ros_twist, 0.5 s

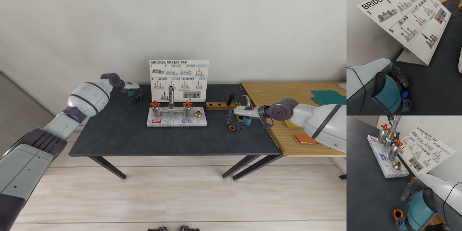R 623 -375 836, 3 2 -100, 77 63 3, 46, tips 21 25 153, 34 91 155, 9 91 154. L 897 288 801, 2 -1 -100, -81 59 -3, 32, tips 21 -32 153, 34 -84 154, 9 -84 154. Base. Head 0 50. Camera 203 0 1413, 64 0 -76, 0 -100 0

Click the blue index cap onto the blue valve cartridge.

right_twist: {linear: {x: 0.000, y: 0.000, z: 0.000}, angular: {x: 0.00, y: 0.00, z: 0.00}}
right_gripper: {position: 0.046}
right_thumb: {thumb_x: 0.000, thumb_y: 0.000, thumb_z: 0.000}
right_index: {index_x: 0.000, index_y: 0.000, index_z: 0.000}
right_middle: {middle_x: 0.000, middle_y: 0.000, middle_z: 0.000}
left_twist: {linear: {x: 0.000, y: 0.000, z: 0.000}, angular: {x: 0.00, y: 0.00, z: 0.00}}
left_gripper: {position: 0.018}
left_thumb: {thumb_x: 0.000, thumb_y: -0.010, thumb_z: 0.000}
left_index: {index_x: 0.000, index_y: 0.015, index_z: 0.000}
left_middle: {middle_x: 0.000, middle_y: 0.015, middle_z: 0.000}
cmd_vel: {linear: {x: 0.000, y: 0.000}, angular: {z: 0.000}}
head: {pan: 0.00, tilt: 0.00}
